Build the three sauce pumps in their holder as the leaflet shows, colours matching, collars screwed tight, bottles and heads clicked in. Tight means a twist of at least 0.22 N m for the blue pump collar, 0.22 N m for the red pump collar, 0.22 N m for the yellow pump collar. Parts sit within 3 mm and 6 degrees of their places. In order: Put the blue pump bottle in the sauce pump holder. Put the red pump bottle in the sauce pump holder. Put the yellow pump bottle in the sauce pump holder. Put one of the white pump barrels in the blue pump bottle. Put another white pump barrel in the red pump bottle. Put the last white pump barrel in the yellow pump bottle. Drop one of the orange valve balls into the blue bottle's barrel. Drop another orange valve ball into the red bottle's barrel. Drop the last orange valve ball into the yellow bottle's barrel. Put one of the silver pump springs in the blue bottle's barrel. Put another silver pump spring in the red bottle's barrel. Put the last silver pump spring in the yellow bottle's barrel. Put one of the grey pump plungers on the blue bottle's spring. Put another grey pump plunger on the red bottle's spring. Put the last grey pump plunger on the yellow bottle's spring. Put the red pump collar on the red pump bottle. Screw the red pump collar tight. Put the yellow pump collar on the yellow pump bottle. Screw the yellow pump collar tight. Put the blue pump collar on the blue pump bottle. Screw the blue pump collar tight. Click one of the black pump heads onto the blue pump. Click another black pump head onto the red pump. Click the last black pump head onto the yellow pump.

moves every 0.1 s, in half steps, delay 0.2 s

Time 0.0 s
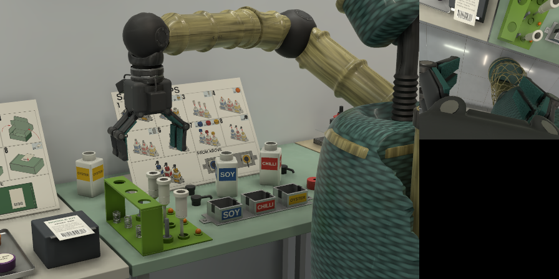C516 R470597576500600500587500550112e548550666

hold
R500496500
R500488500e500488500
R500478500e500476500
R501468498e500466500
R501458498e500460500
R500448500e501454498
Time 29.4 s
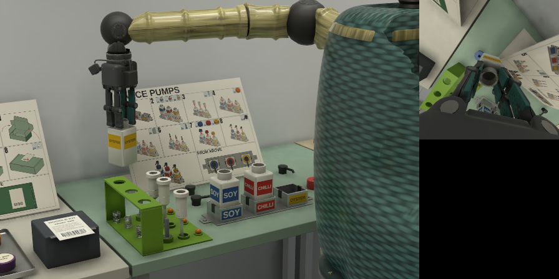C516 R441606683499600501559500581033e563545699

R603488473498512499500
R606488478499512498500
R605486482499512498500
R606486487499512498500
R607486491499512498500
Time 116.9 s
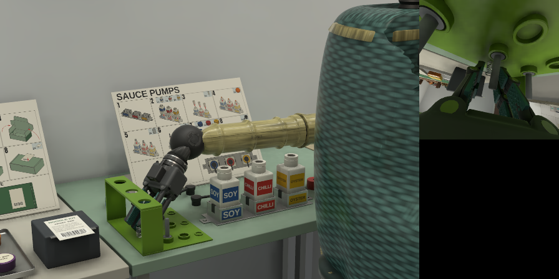C516 R459652623454566440578497437029e595616706

hold
hold
R503492503
R508484509
R509480511
R509482511
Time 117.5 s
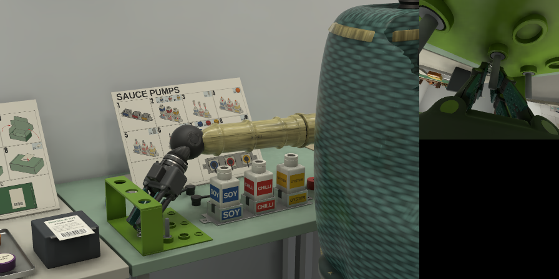C516 R459652623454565440578497437017e595616706

R509482511
R511482512
R511482512
R509484511
R510484509
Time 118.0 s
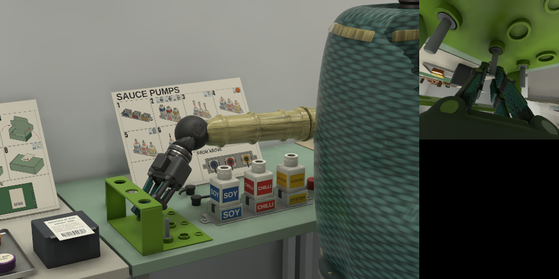C516 R462647626454566440578497437017e598613708

R509484505
R508488494
R509494484
R510498480
R513500483
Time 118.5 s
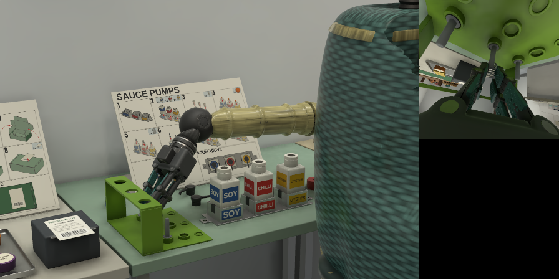C516 R465643628454566440578497437017e600610710

R518500488e512504501
R521500491e515508500
R522500496
R522498502
R519482505501500498500
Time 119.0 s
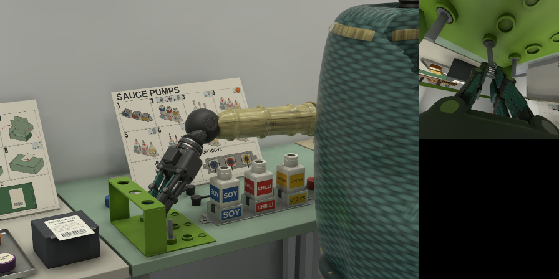C516 R468642624454566440578497437017e603611710

R518464511
R533450522505500497500
R553444534507500496500
R568442545508500494500e559448525
R576444549509500492500e568450524
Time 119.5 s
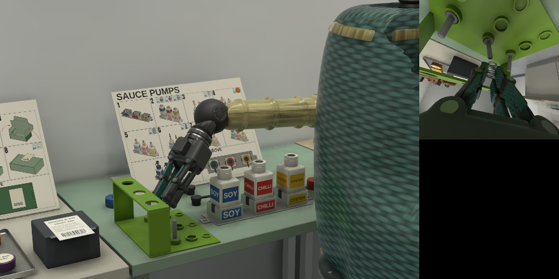C516 R476636626455567441577497437017e608605713

R577444549509500492500e571448520
R577446549509500492500e572448516
R579452552509500492500e579448514
R582462555511500491500e581456509
R586478556511500491500
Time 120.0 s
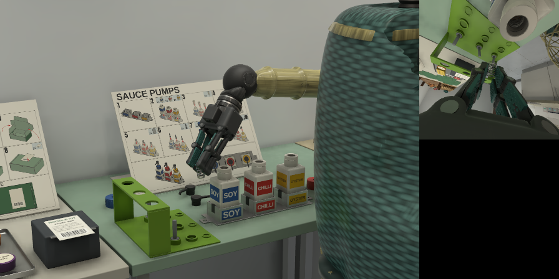C516 R496620639458574448577498436017e628591719

R590492557511500491500
R592498557511500491500
R591500559511500491500e593476489
R587502558511500491500e596486486
R584506555511500491500e590488482
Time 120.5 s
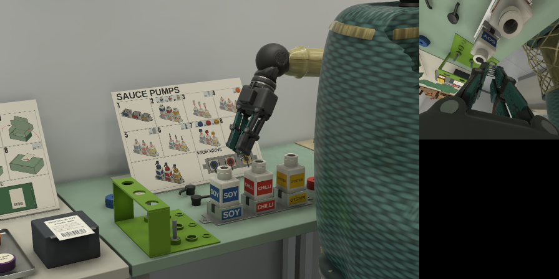C516 R520615654463582456576499435017e653581719

R574510548510500493500
R559516540508500494500
R542516529505500495500
R530512519504500495500
R516506511503500497500
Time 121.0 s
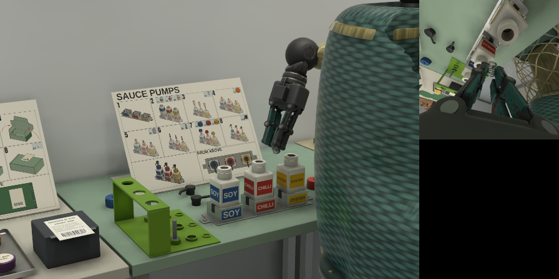C516 R540617666468587463576500434017e675577714

R505502504
hold
hold
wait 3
R511502512
R522502525
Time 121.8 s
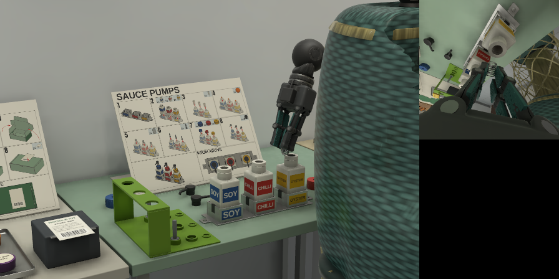C516 R545619670470589466576500434017e679576713

R524502526500502500500e530504488
R519500520e524506490
R509502513
R503502505
R500508500
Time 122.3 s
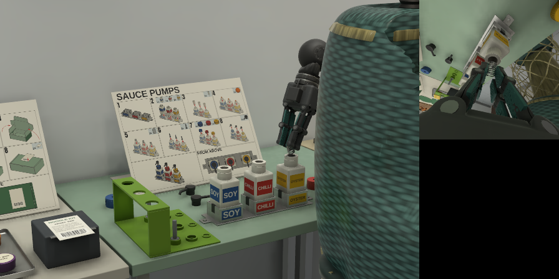C516 R550619675470589466575500434017e685577711

R500510500
R499508498
R497504497
R495502496
R495502496
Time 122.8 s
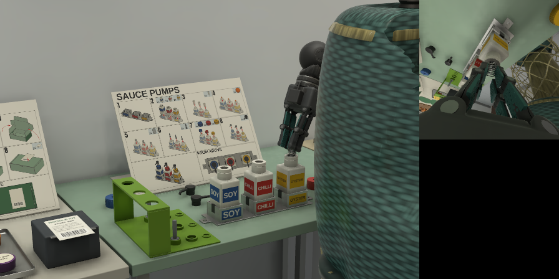C516 R550621676470589466575500434017e686577710

R497502495498500501500
R499500498495500505500
R502500501488500511500
R505502504480500517500
R506502508475500522500
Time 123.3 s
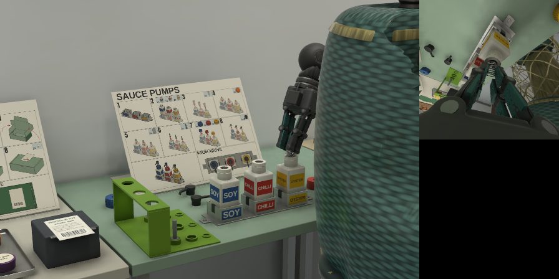C516 R550622675469588465575500434017e686578710

R507502510475500522500
R505502505484500514500
hold
hold
R498500499500500500500
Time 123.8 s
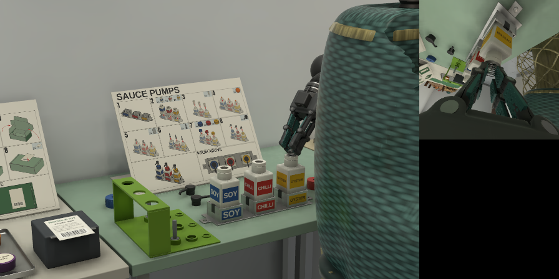C516 R551622677456574449575500434017e696584704

R500500500
R502500501495500505500
R505502505487500511500
R505502505486500513512
R503502503
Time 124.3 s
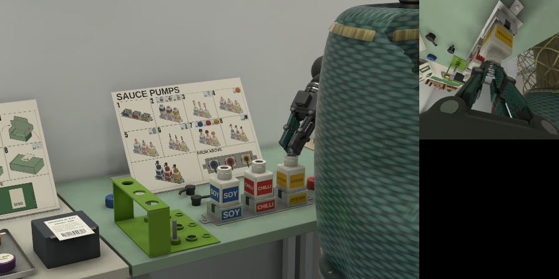C516 R551622677454572448575500434017e697584704

hold
hold
R493496496
R484484489504498499500
R464476479507496496500
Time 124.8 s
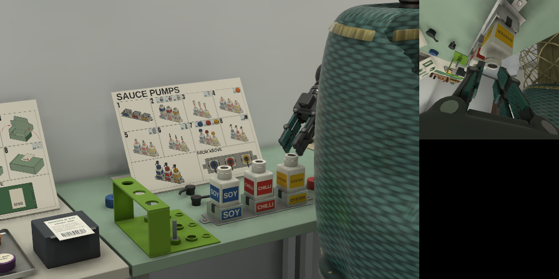C516 R552622678450565443575500434029e700586702

R439478466512496493503e424498539
R419488456515494492505e397498548
R412494450517492490500e382492549
R412496450517490490503e375488545
R410496449517490490500e370484540
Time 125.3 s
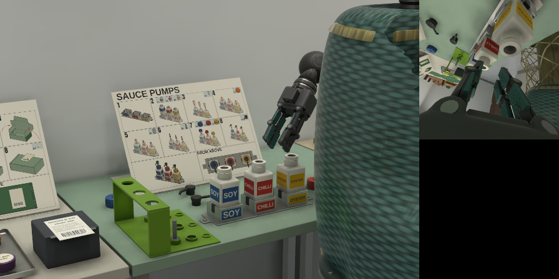C516 R542618672454571446577502436035e684585710

R410498449517490490500
R410498449517490492500
R412500450517490492503
R412498450517488490500e359474507
R414504452517488490500
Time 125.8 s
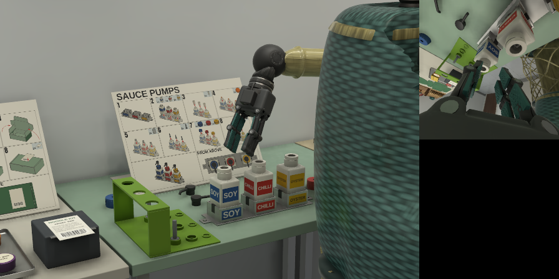C516 R515617658467583455584504445037e648579720

R414510452515488492500
R421526455515490492500
R431548459512490493500e388502476
R436564463512490493500e405518477
R441570466510492495500
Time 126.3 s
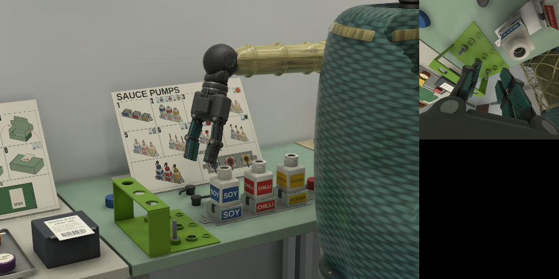C516 R492620645480592465590503456040e610572719

R448564471508492494500
R457552475507494496500
R468544480507496498500
R479534488505496497500
R487520494
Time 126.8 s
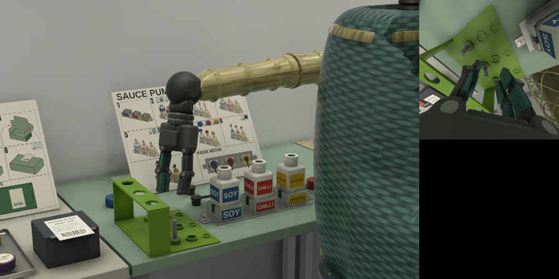C516 R477636637488595472593501463040e586577712

hold
R500502500
hold
hold
hold
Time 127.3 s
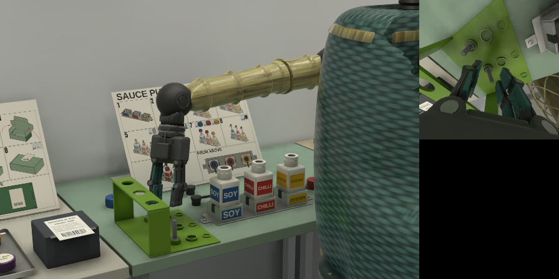C516 R473642635490596474594500466040e581578710

R499512498500500500504
R499524498
R497528495e495524495
R498526493
R498524493
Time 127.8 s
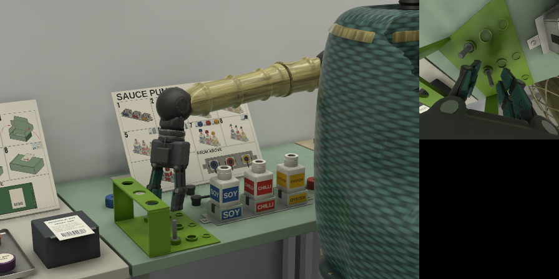C516 R473646635491596474594500465044e581580710

R498520493
R497514495
hold
hold
R500500500500500500460
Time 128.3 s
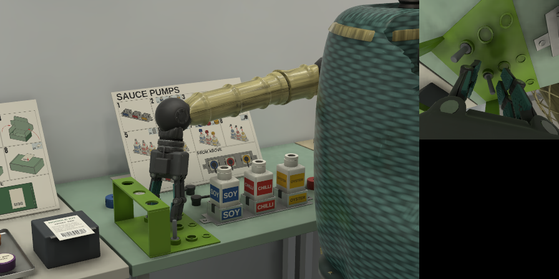C516 R472651633490596474594500465044e580584709

R500500500500500500460
R500500500500500500460
R500500500500500500470
hold
hold
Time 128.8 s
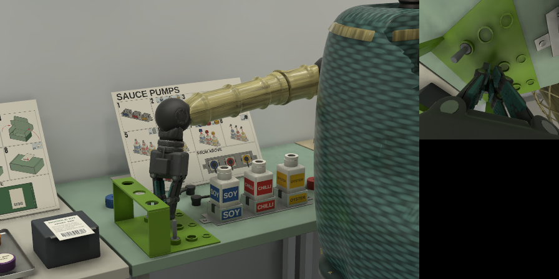C516 R472651633490596474594500465009e580584709

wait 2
R502482501
R503464503500496500500
R513448512497488497500
R524438526493478496500
R537436544489462495500
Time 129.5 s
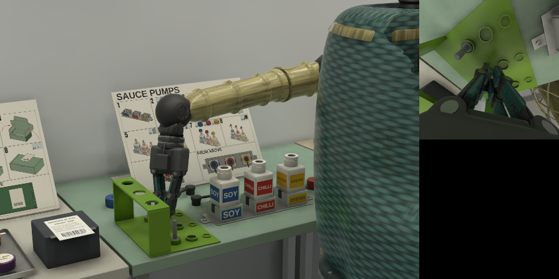C516 R473648634491596474594500466008e580582709

R549440555483450493500e541494518
R553442561479448492500e541502516
R553442563477448493500e536504512
R553444563476448495500e534502512
R552454559474452495500e527510508
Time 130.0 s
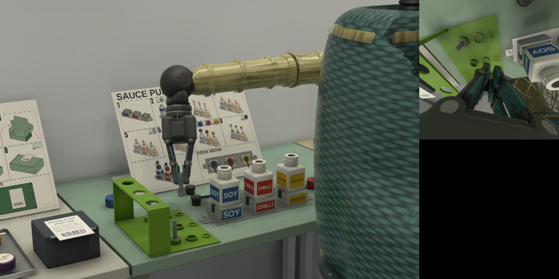C516 R483631645506592462600494502008e590578714

R545466552476460495500
R539478545478466498500
R530492534484476499500e513490506
R522498525488484499500e511476505
R511500513494490498500e501478502
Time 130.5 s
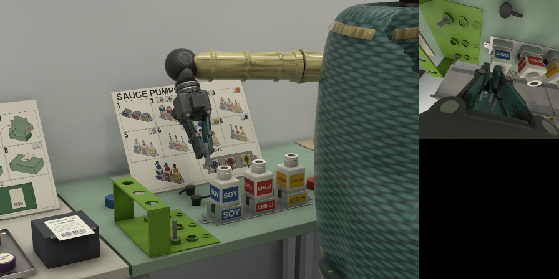C516 R495620659524583450592497540008e598580716

R503502503
R502502501
R501496502500500500500
hold
hold
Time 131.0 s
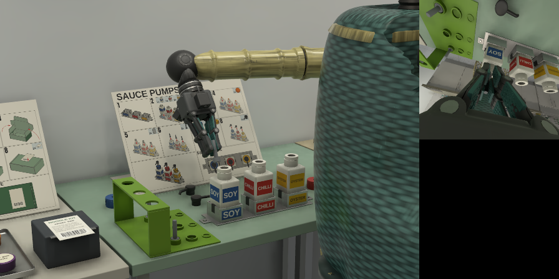C516 R499620664531579447587500550008e599576717

hold
R510502488
R521504477498500499500
R524502476
R518500482
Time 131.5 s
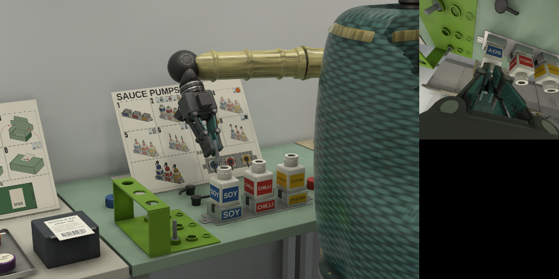C516 R501620662531579447587500550008e600576717

R510502488
R504504495500498500500
R501508498
R500510500
R498508501
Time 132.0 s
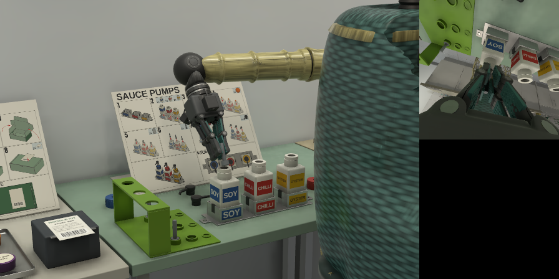C516 R504621659531578446586500550008e603577718

R498504501
R498502501
R499502504
R499502504502500501500
R498500501505500504500
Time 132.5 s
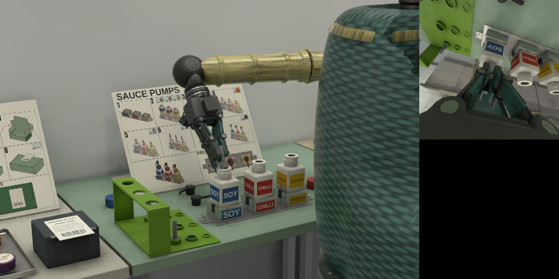C516 R504623660531578446586500551008e602578717

R501496498514500508500
R504494495523500513500
R504494493529500516500
R505496491528500518500
R504496495518500511500
